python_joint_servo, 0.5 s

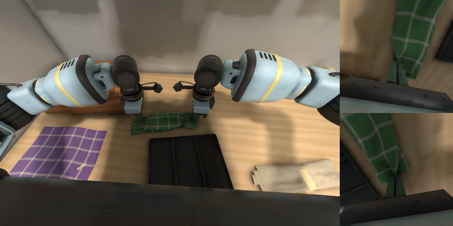R joints 118 27 -93 101 90 -87 -11, 479 -86 15, -9 1 -100, 99 -9 -9, 2. L joints 106 35 -79 108 82 -96 -12, 469 137 14, -7 -1 -100, -99 -12 7, 2. Torso joints 340. Base. Head 3 55. Camera 208 4 429, 57 3 -82, 5 -100 0
right.servo_j([2.051, 0.465, -1.627, 1.757, 1.577, -1.512, -0.187])
right.gripper.move(0.002)
left.servo_j([1.850, 0.613, -1.382, 1.878, 1.437, -1.676, -0.212])
left.gripper.move(0.002)
torso.move(0.340)
base.move(0.000, 0.000, 0.000)
head.move(0.053, 0.960)

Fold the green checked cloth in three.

right.servo_j([2.072, 0.470, -1.621, 1.795, 1.565, -1.526, -0.195])
right.gripper.move(0.001)
left.servo_j([1.869, 0.617, -1.372, 1.894, 1.442, -1.690, -0.228])
left.gripper.move(0.000)
head.move(0.054, 0.959)
